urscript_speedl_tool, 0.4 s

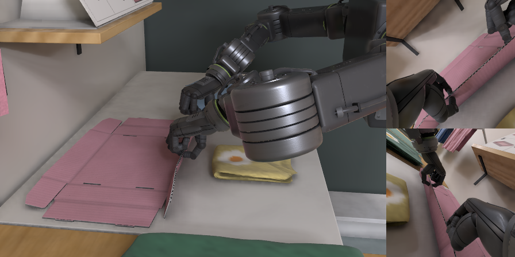R -3 374 984, -26 95 -20, -74 -33 -59, 0, tips 18 37 68, 15 41 105, 5 37 62, -8 34 56, -19 32 51. L -30 387 825, -25 97 6, 95 26 -19, 0, tips 15 -30 91, 16 -41 91, 5 -37 54, -8 -33 49, -18 -34 44. Base. Camera 429, 0 37 93, 100 1 0

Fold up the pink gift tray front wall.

speedl(in_tool([-0.028, -0.073, -0.026, -0.01, 0.02, -0.07]), a=5) # right
rq_move(255) # right
set_thumb([0.000, 0.000, 0.000]) # right
set_index([0.000, 0.000, 0.000]) # right
set_middle([0.000, 0.000, 0.000]) # right
set_ring([0.000, 0.000, 0.000]) # right
set_little([0.000, 0.000, 0.000]) # right
speedl(in_tool([0.078, 0.036, -0.011, -0.01, -0.02, -0.09]), a=5) # left
rq_move(255) # left
set_thumb([0.000, 0.000, 0.000]) # left
set_index([0.000, 0.000, 0.000]) # left
set_middle([0.000, -0.003, -0.005]) # left
set_ring([0.000, -0.002, -0.003]) # left
set_little([0.000, 0.000, 0.000]) # left
set_base([0.000, 0.000, 0.000])
